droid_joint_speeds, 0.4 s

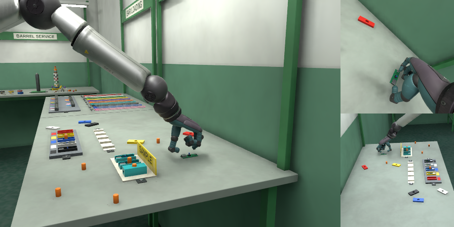R joints -10 75 -1 51 37 23 -52, 763 177 16, 0 0 -100, 86 51 0, 30, tips 16 16 107, 16 78 108, 6 43 74, -10 40 66, -21 39 59. Torso joints 745. Base. Camera 759 -671 302, -5 98 -19, 100 5 -1

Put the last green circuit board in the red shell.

[0.02, 0.07, 0.03, -0.04, 0.00, -0.03, -0.03, 0.76, 0.003, 0.011, -0.003, 0.002, -0.016, 0.001, 0.000, 0.000, 0.000, 0.000, 0.000, 0.000, 0.000, 0.000, 0.000, 0.000, 0.000, 0.000, 0.000]
